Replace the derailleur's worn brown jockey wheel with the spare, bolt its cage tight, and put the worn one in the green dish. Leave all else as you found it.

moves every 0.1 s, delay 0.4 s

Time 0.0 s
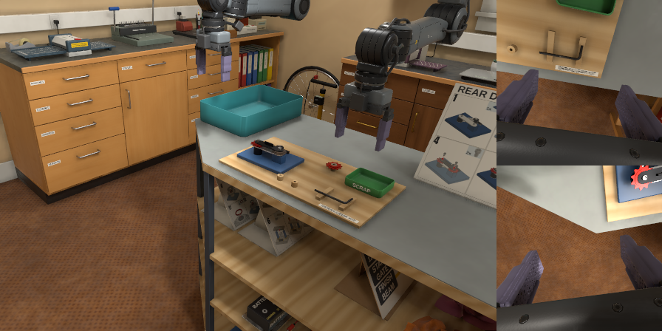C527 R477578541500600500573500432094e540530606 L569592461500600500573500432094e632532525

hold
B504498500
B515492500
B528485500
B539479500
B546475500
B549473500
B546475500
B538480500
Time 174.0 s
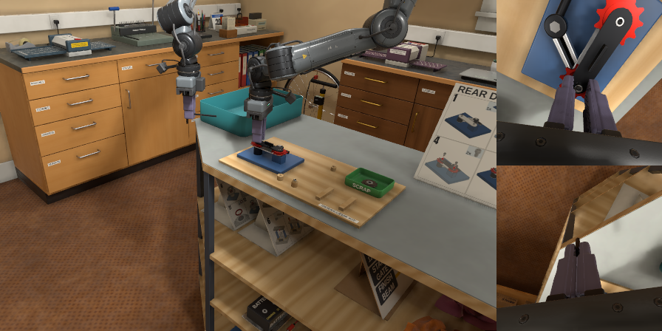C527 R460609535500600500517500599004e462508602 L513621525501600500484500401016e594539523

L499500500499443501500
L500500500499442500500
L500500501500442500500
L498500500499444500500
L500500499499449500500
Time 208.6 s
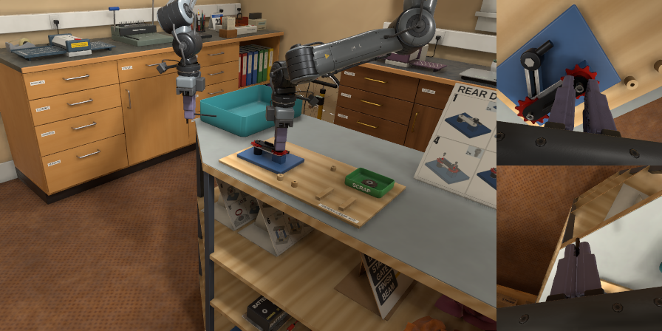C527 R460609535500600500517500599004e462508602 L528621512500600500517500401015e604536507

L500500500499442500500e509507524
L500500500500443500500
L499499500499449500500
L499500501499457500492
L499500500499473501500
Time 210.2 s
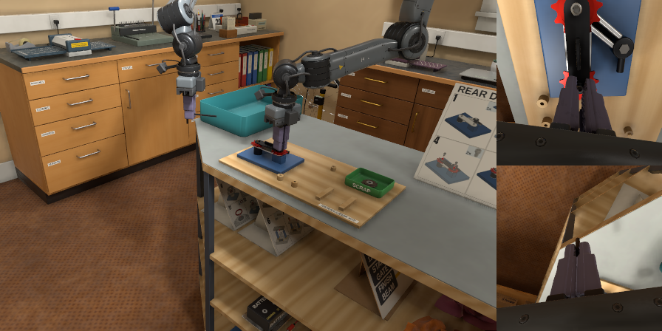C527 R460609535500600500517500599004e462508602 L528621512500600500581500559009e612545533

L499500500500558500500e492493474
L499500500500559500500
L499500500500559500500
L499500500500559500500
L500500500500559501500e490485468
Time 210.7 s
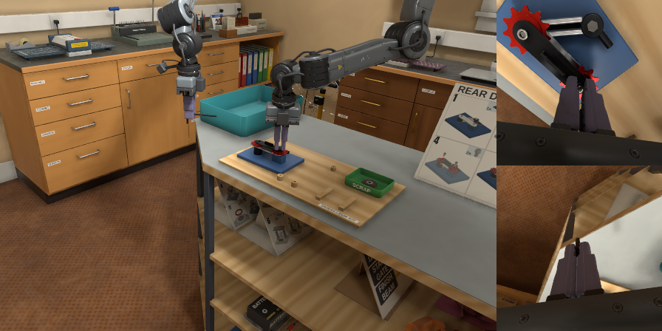C527 R460609535500600500517500599004e462508602 L528621512500600500596500471008e609543523

L500500500500559501500
L500500500500559500500
L500500500500559500500
L500500500500559500500
L500500500499558500500
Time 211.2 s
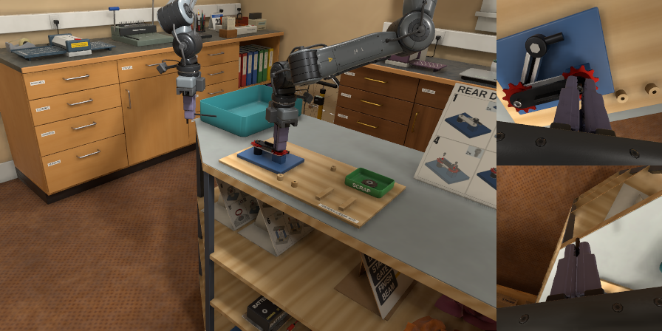C527 R460609535500600500517500599004e462508602 L528621512500600500515500401008e604536507

L500500500499558500500
L500500500500558500500
L500500500500558500500
L500500500500558500500
L500500500500558500500
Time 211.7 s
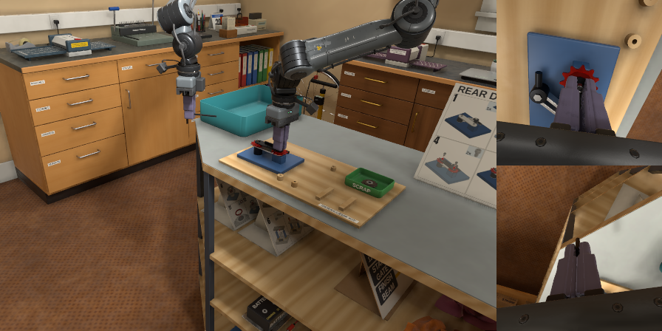C527 R460609535500600500517500599004e462508602 L528622512500600500417500444008e598528496

L500500500500558500500
L500500500500558500500
L499500500500558501500
L499500500500559501500
L499500500500559500500
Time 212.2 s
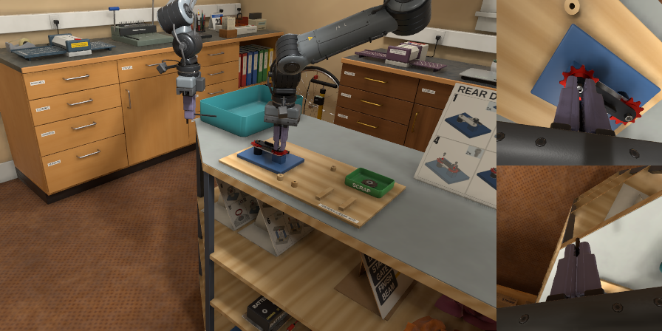C527 R460609535500600500517500599004e462508602 L528622512500600500413500550008e591519489

L499500500499558500500
L499500500500558501500
L499500500500558501500
L499500500500557500500
L499500500500551500500
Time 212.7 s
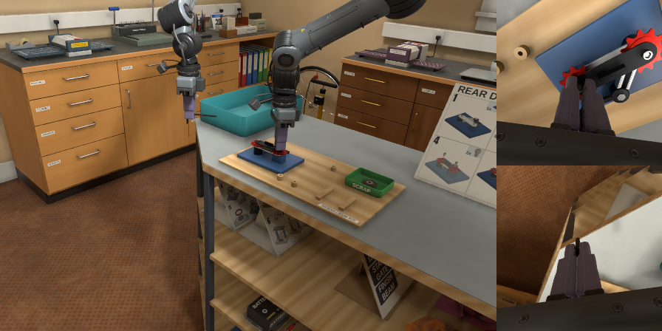C527 R460609535500600500517500599004e462508602 L528622512500600500508500600008e583509485

L500500500500543500510
L500500500500528500508
L500500500499513501500
L500500500500505501500
L500500500500501500500
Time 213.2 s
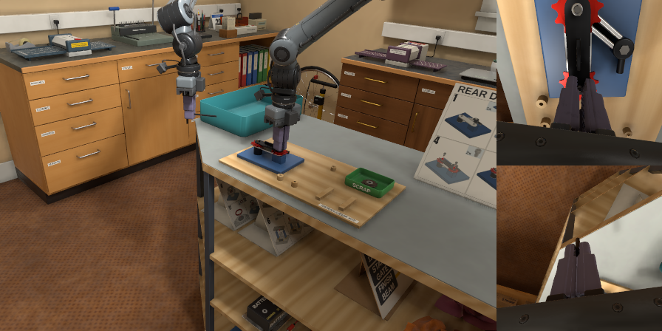C527 R460609535500600500517500599004e462508602 L528622512500600501588499547008e574500485

hold
hold
hold
hold
L500500500500482500500
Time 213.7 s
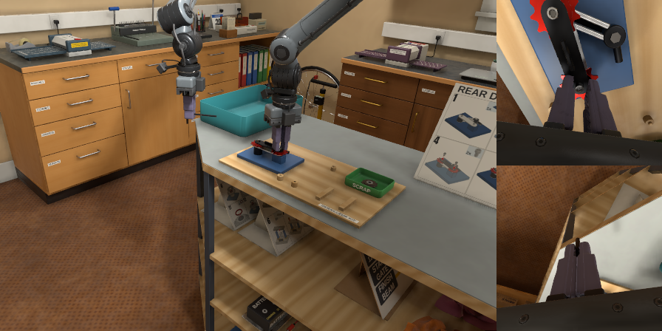C527 R460609535500600500517500599004e462508602 L528622512500600500593500536016e573499484

L500500500500462500500
L500500500500451500500
L500500500500445500500
L500500500500442500500
L501500500500442500500
L500500500500442500500
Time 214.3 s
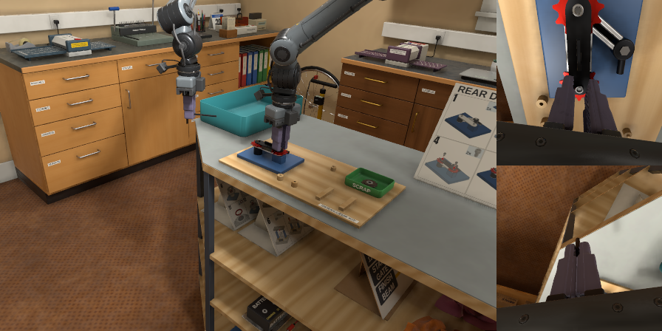C527 R460609535500600500517500599004e462508602 L528622512500600500573500568016e576502484

L500501499500442500500
L500501500500442500500
L500500500500441500500e512515507
L500500500500441500500
L499500500500442500500
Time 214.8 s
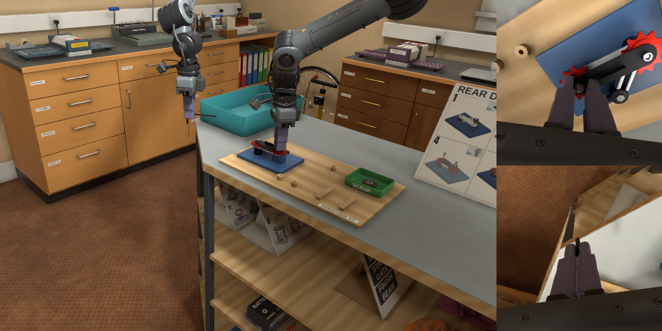C527 R460609535500600500517500599004e462508602 L528621512500600500472500596016e585512485

L500500501500442500500
L500500500500442500500
L500501500500442500500
L500501500500442500500
L500500501500442500500
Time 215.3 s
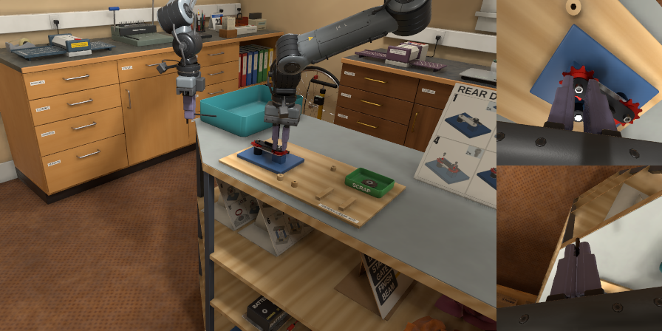C527 R460609535500600500517500599004e462508602 L528621512500600500401500516016e592521490

L500500500500442500500
L499500500500442500500
L499500500500442500500
L500500500500442500500
L500500501500442500500
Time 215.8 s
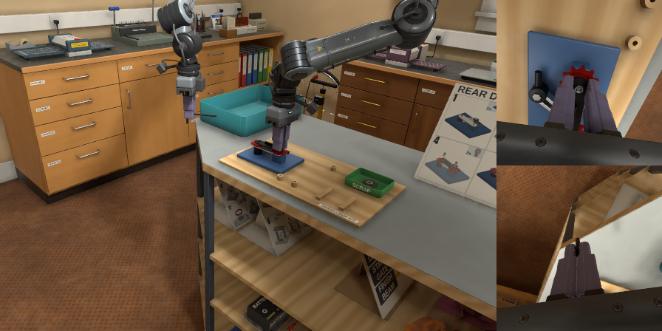C527 R460609535500600500517500599004e462508602 L528622512500600500442500418016e599530498

L500500500500442500500e509513525
L500500500500442500500
L500500500499442500500
L500500501500442500500
L500500500500442500500
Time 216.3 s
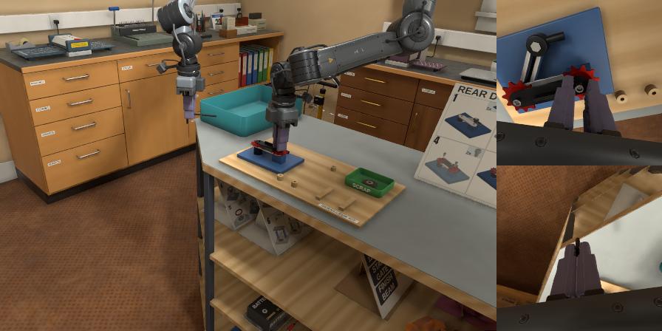C527 R460609535500600500517500599004e462508602 L528622512500600501558501419016e606539513

L500500500499443500500
L499500500499449500500e506503516
L499500500499457500491
L498499499499472501500
L500500501500487501500
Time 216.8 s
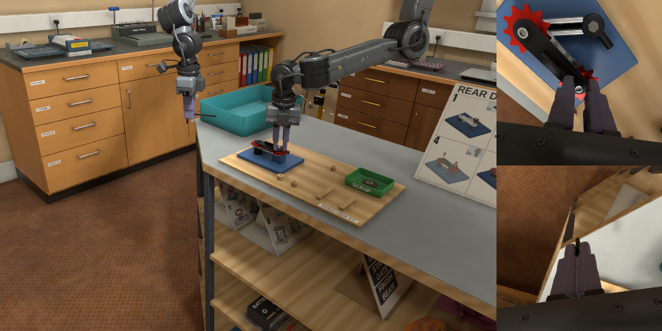C527 R460609535500600500517500599004e462508602 L528622512500600501600500506016e610544527

L500500500
hold
hold
hold
hold
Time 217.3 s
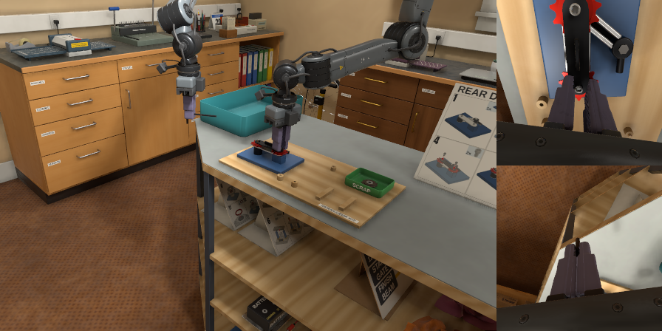C527 R460609535500600500517500599004e462508602 L528622512500600501581500559016e612545533

hold
hold
L500500500499518500495
L500500500499538500495
L500500500500549500500e494496480
L499500500500555500500
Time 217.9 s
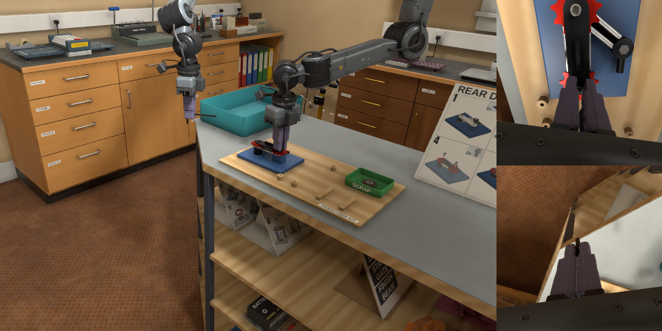C527 R460609535500600500517500599004e462508602 L528622512500600500581500559009e612545533

L499500500500558500500
L499500500500559500500
L499500500500559500500
L499500500499559500500e489487467
L499500500499559500500
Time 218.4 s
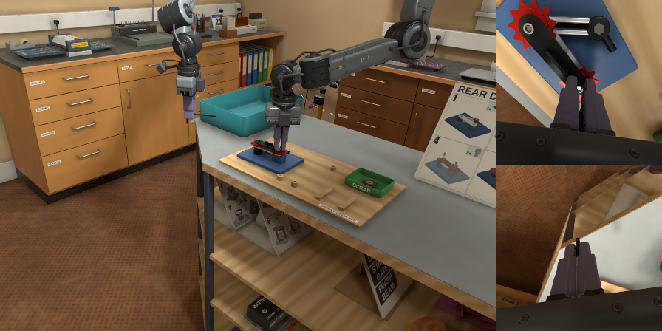C527 R460609535500600500517500599004e462508602 L528622512500600500598500482009e609543523

L499500500500559500500
L499500500500558500500
L499500500500558500500
L499500500500559500500
L499500500500559500500
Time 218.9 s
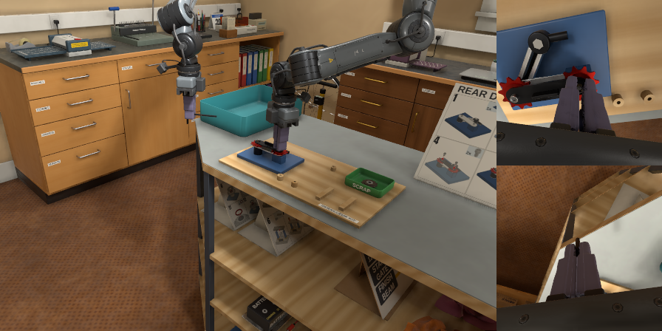C527 R460609535500600500517500599004e462508602 L528622512500600500536500407009e604538510

L499500500500558501500
L499500500500559501500
L499500500500559500500
L499500500500558500500
L500500500500558500500
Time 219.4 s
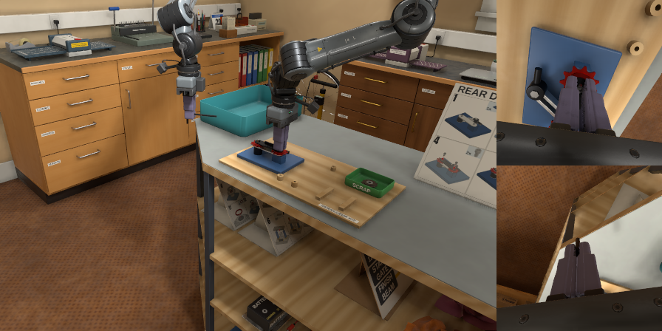C527 R460609535500600500517500599004e462508602 L528622512500600500432500426009e598529498

L500500500500558501500
L500500500500558501500
L500500500499558500500
L500500500499558500500
L500500500500559500500
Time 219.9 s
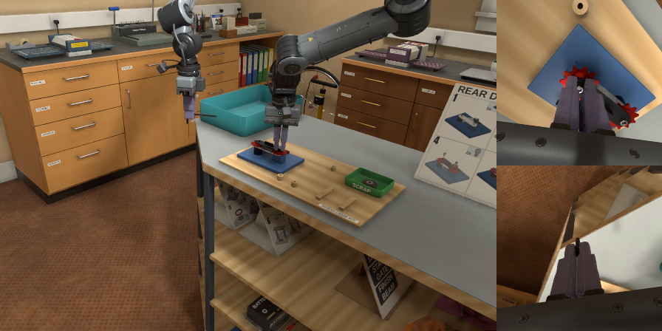C527 R460609535500600500517500599004e462508602 L528622512500600500404500529008e592521490

L500500500500558500500
L500500500500558500500e482479496
L500500500500558500500
L500500500500557500500
L500500500500552500500
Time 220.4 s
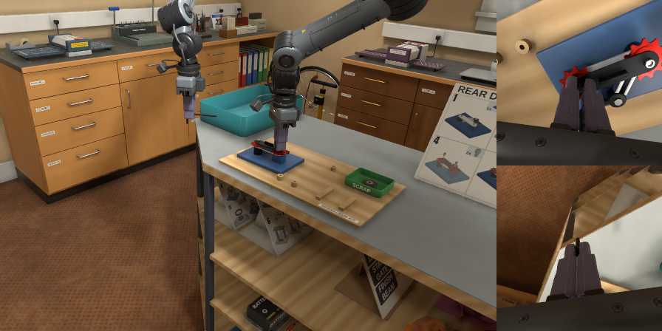C527 R460609535500600500517500599004e462508602 L528622512500600500496500600008e583509485

L500500500500544500510
L500500500500528500507
L500500500500513500500
L500500500500505500500
hold
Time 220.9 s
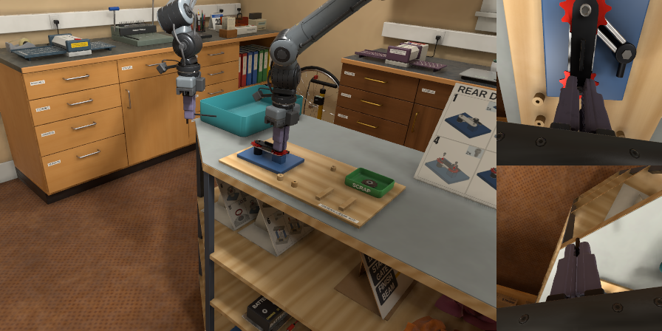C527 R460609535500600500517500599004e462508602 L528622512500600500585500553008e573499485

hold
hold
hold
R512500498500507500500 L500496500
R525500495500514500500 L500492500500498500500
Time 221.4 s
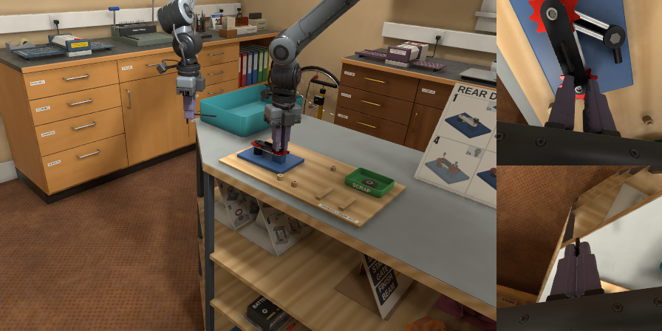C527 R460609535500600500517500599004e462508602 L528622512500600500593500536015e572498485

R538500491500520500500 L502488496500491500500
R547500489500525500500 L503486492500481500500
R552501489500527500500 L506489486500471500500
R552501489501528500500e519515486 L509495481500463500500
R552500489501529500500 L510498477500459500500
R552500489500528500500 L510498475500458500500
